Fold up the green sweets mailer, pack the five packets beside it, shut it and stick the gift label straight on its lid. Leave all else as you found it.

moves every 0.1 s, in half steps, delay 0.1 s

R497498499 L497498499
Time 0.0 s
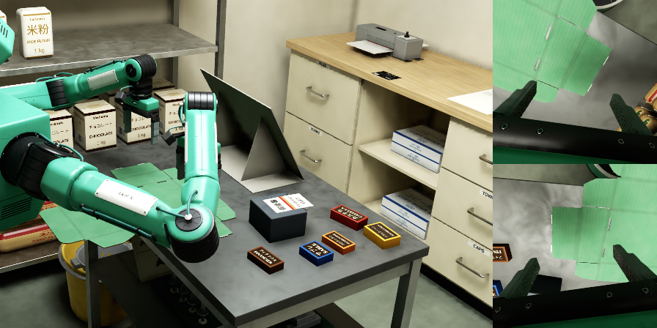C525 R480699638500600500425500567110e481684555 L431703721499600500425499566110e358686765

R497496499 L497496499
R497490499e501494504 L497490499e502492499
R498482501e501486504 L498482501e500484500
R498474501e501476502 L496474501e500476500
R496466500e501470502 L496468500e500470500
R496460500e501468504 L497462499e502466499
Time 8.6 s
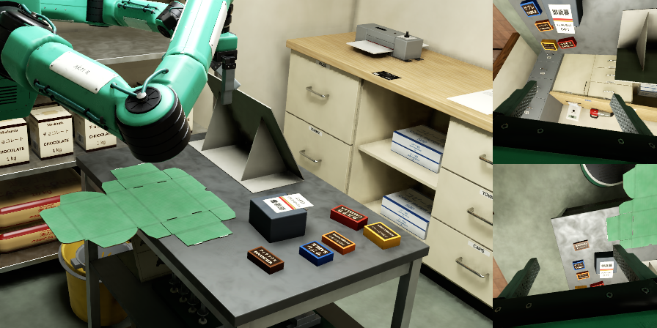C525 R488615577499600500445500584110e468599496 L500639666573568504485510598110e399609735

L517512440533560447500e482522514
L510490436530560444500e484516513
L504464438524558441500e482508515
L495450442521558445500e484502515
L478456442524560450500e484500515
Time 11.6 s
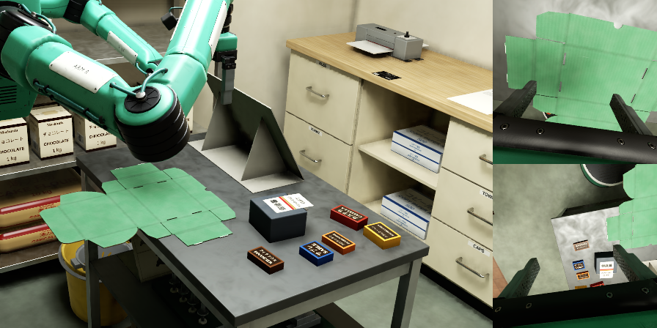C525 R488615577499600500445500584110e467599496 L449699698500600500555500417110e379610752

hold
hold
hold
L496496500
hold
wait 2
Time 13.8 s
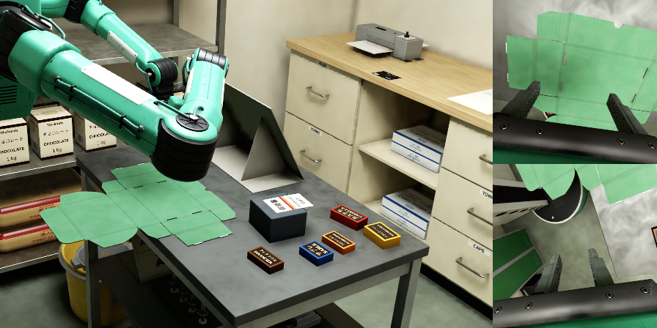C525 R469665604470595494591530529040e479617515 L449698698500600500555500417100e379610752

R471568541503578514500e480536486
R468570540503578514500
R471568541505578513500
R469568542505580513500
R471568541505580513500
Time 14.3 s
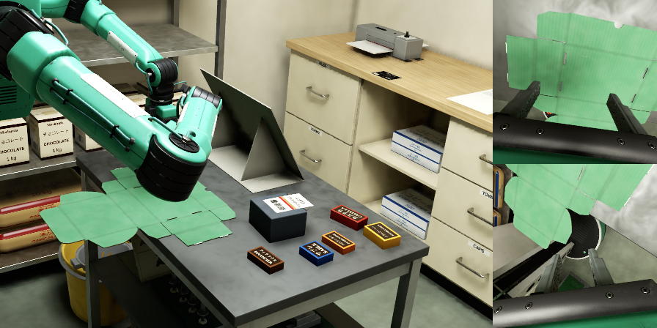C525 R462684615463591521584542465040e474626512 L449698698500600500555500417100e379610752

R469570542503578514500
R472564539503572514500
R480540525504546509500
R491514510503520501500
hold
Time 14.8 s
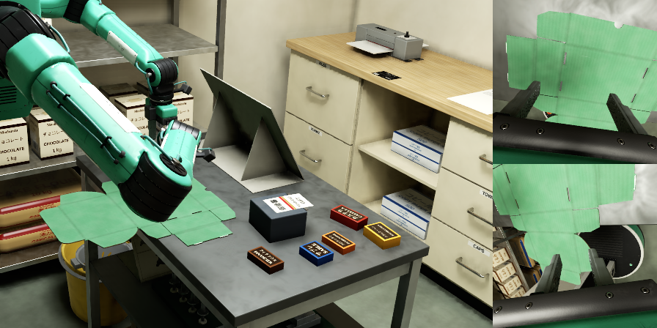C525 R456699623471586541548550428040e467634510 L449698698500600500555500417100e379610752

hold
hold
hold
R497496499
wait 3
R455520477523510510500
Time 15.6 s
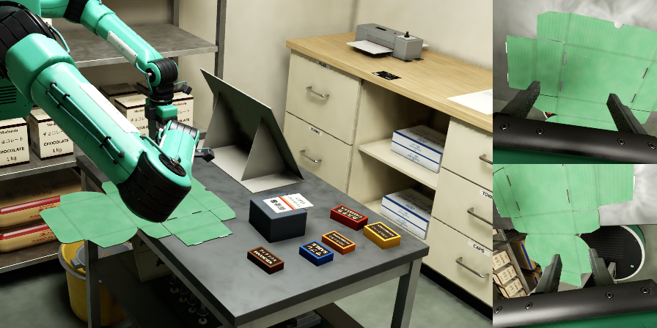C525 R456698623473587542548550428040e467634509 L449698698500600500555500417100e379610752

R417538453546518519500
R414538445548518518500
R435526459537516513500
R448524471530514512500
R451524474528512511500e458504469
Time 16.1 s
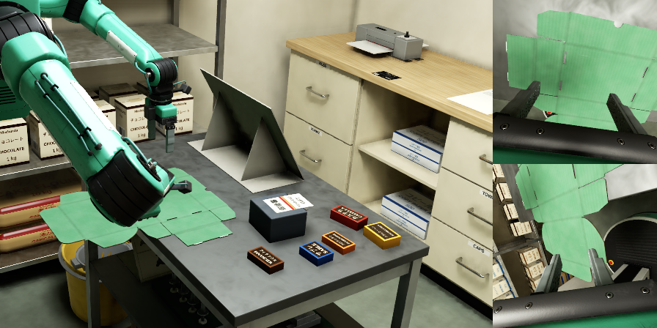C525 R441705614470567568534574441040e456628494 L448698698500600500555500417100e379610752

R452524471526512511500e441520465
R452522471525510510500e424534463
R452520471525510510500e409542464
R453520473527510509500e400544468
R453526473530512510500e392548475
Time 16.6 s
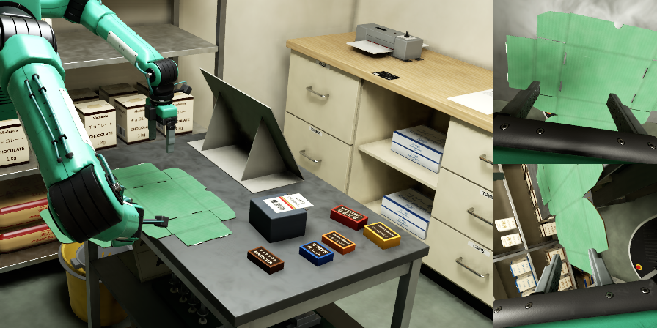C525 R429712607472547584521588458040e440633485 L449698698500600500555500417100e379610752

R445544470540516515500e352572489
R440566467548522518500e325596512
R455582483548522518500
R477580513540518515500
R490550551524510508500
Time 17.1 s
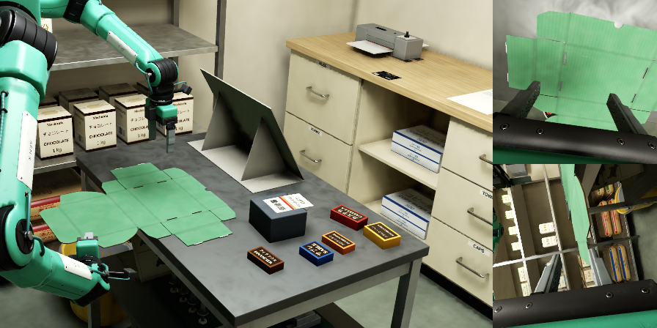C525 R417725599482511598504599489040e403653486 L449698698500600500555500417100e379610752

R488518573
R487500582
R486496580
R485496579
R487498572
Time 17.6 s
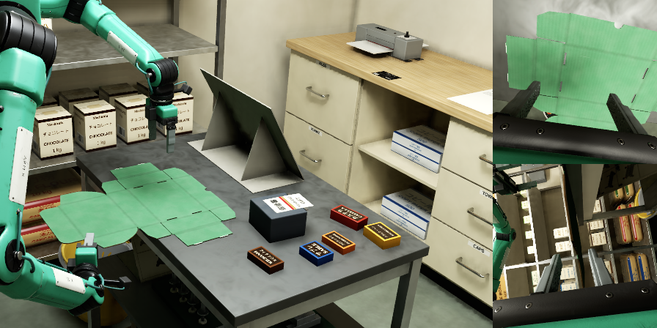C525 R414732617487500599500600500040e397668500 L449698698500600500555500417100e379610752

R491498544
R498500516
hold
hold
hold
